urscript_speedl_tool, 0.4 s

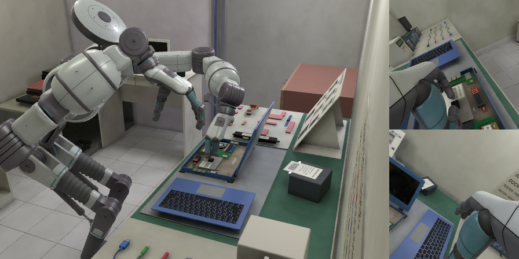R -56 443 1054, 1 100 0, 94 -1 -34, 119, tips 21 -14 152, 30 130 154, 6 130 155. L 57 714 1324, -11 99 5, 30 -1 96, 7, tips 24 -38 133, 27 -77 136, 9 -55 82. Base. Camera 754, -1 41 91, 100 1 0

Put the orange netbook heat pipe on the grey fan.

speedl(in_tool([0.000, 0.000, 0.000, 0.00, 0.00, 0.00]), a=5) # right
rq_move(0) # right
set_thumb([0.000, 0.000, 0.000]) # right
set_index([0.000, 0.000, 0.000]) # right
set_middle([0.000, 0.000, 0.000]) # right
speedl(in_tool([-0.018, 0.221, -0.042, 0.01, -0.06, 0.00]), a=5) # left
rq_move(229) # left
set_thumb([0.000, 0.000, 0.000]) # left
set_index([0.000, 0.000, 0.000]) # left
set_middle([0.000, 0.000, 0.015]) # left
set_base([0.000, 0.000, 0.000])
